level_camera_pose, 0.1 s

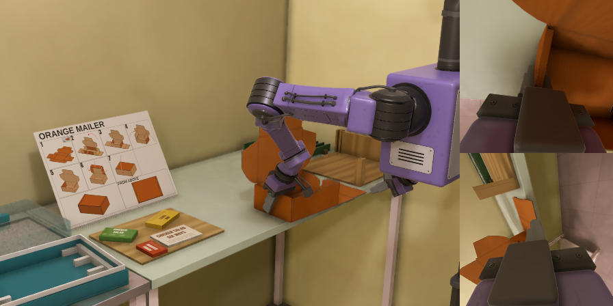R 486 697 1920, -53 57 62, 37 82 -43, 0. L 132 710 1789, -29 90 31, 73 0 68, 13. Base. Camera 1554, 0 29 96, 100 -1 0
R622674730447557562537582457000 L533678697471590531573500568013 B500500500

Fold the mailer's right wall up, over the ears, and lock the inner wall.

R620680732445555562537583459000 L533679697469589533573500568009
